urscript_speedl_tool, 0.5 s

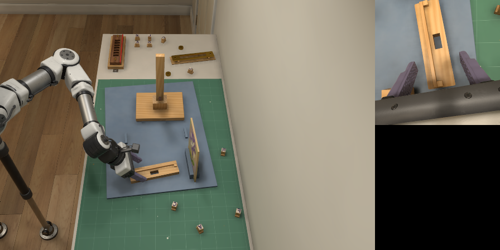R -118 1126 737, 56 82 15, 27 0 -96, 74. Base. Camera 1182, 4 76 65, 100 -5 0

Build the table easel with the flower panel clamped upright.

speedl(in_tool([-0.022, -0.003, 0.051, 0.00, 0.00, 0.00]), a=5)
rq_move(84)
set_base([0.000, 0.000, 0.000])
